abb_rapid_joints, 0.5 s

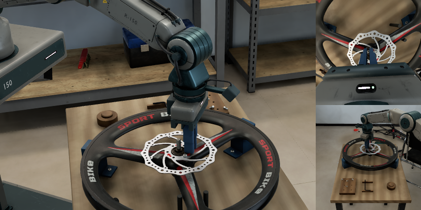R joints 15 66 4 45 -4 69 -17, 743 -167 108, 0 -1 -100, 9 -100 0, 6. Torso joints 555. Camera 1099 -1018 745, -39 77 -50, 90 42 -5
MoveAbsJ [15.1,66.5,4.1,44.7,-4.4,69.1,-17.1], vmax, fine, tool0;
g_MoveTo 6.3;
Set_torso [554.6];

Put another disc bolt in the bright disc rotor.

MoveAbsJ [15.1,65.7,4.1,44.6,-4.4,70.0,-17.1], vmax, fine, tool0;
g_MoveTo 21.3;
